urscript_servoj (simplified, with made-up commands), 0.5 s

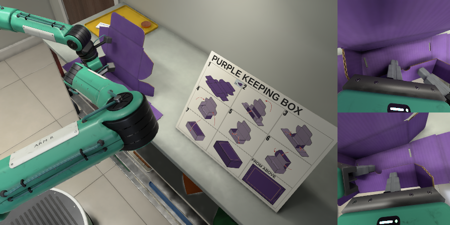R joints 103 20 -115 109 -118 58 -76, 590 1 30, 48 17 -86, 1 -98 -19, 0. L joints 83 34 -90 97 82 -68 45, 631 79 17, 17 -27 -95, -34 -92 20, 0. Torso joints 536. Base. Camera 267 -668 802, 43 45 -78, 72 -69 0
right: servoj([1.7999, 0.3550, -2.0152, 1.9101, -2.0573, 1.0085, -1.3335])
right: rq_move(255)
left: servoj([1.4519, 0.5877, -1.5703, 1.6866, 1.4327, -1.1948, 0.7853])
left: rq_move(255)
set_torso([0.536])
set_base([0.000, 0.000, 0.0000])

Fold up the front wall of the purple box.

right: servoj([1.8048, 0.6389, -1.9744, 2.0904, -2.0317, 0.7703, -1.3930])
left: servoj([1.4366, 0.5838, -1.5787, 1.6795, 1.4230, -1.1806, 0.7874])
set_torso([0.533])
set_base([0.000, 0.000, -0.0002])
